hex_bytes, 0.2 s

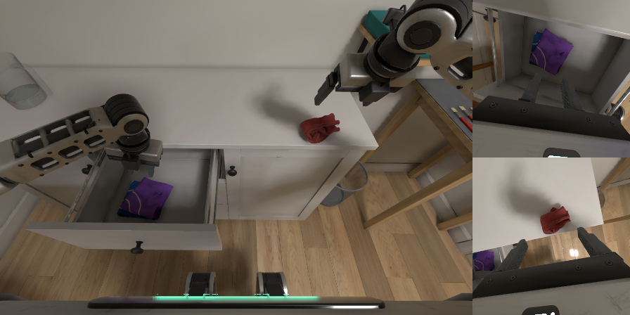R 242 281 363, 1 91 43, 100 0 -2, 100. L -260 454 281, -26 97 1, 97 26 -2, 40. Base. Head 0 54. Camera 1251, 0 81 58, 100 0 0

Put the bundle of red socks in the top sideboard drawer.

80480180A8067F17F31847FF7FE7F67FD81380CA27800800800800800
